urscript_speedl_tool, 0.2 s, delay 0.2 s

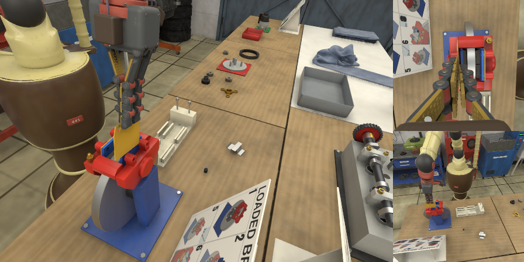R -109 248 324, -7 98 -19, -92 1 38, 1. Base. Camera 605, 4 65 76, 100 -7 0

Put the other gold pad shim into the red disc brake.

speedl(in_tool([-0.006, 0.002, 0.005, 0.00, -0.28, 0.00]), a=5)
rq_move(255)
set_base([0.000, 0.000, 0.00])
